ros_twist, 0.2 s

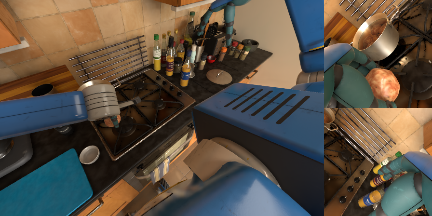R 348 -506 409, 0 0 -100, 100 0 0, 96, tips 15 -12 123, 21 106 124, 4 106 125. L 449 -92 181, 0 1 -100, -100 0 0, 44, tips 15 -14 125, 22 -74 126, 4 -73 126. Base. Camera 110 -55 590, 48 -42 -77, -66 -75 0

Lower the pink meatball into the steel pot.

right_twist: {linear: {x: 0.000, y: -0.002, z: -0.001}, angular: {x: 0.00, y: 0.00, z: 0.00}}
right_gripper: {position: 0.096}
right_thumb: {thumb_x: 0.000, thumb_y: 0.000, thumb_z: 0.000}
right_index: {index_x: 0.000, index_y: 0.000, index_z: 0.000}
right_middle: {middle_x: 0.000, middle_y: 0.000, middle_z: 0.000}
left_twist: {linear: {x: 0.000, y: -0.002, z: 0.000}, angular: {x: 0.00, y: 0.00, z: 0.00}}
left_gripper: {position: 0.029}
left_thumb: {thumb_x: 0.000, thumb_y: 0.000, thumb_z: 0.000}
left_index: {index_x: 0.000, index_y: 0.000, index_z: 0.000}
left_middle: {middle_x: 0.000, middle_y: 0.000, middle_z: 0.000}
cmd_vel: {linear: {x: -0.026, y: -0.267}, angular: {z: -0.02}}
